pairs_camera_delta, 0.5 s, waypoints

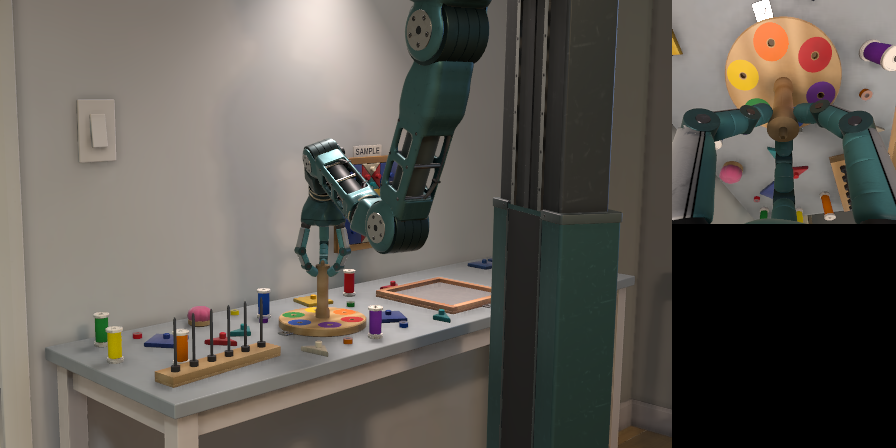R -26 92 1845, -1 99 14, -2 14 -99, 23, tips 0 -21 149, 17 10 151, -17 10 151. Base. Camera 481, 1 -99 -15

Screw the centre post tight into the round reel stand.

position x=+0 y=-1 z=+1 rotation rx=-0.5 ry=+50.9 rz=+7.1 grip=+2 thumb thumb_x=+0 thumb_y=-2 thumb_z=+0 index index_x=+1 index_y=+0 index_z=+0 middle middle_x=-1 middle_y=+1 middle_z=+0 | base forward=+0 left=+0 turn_left=+0.0
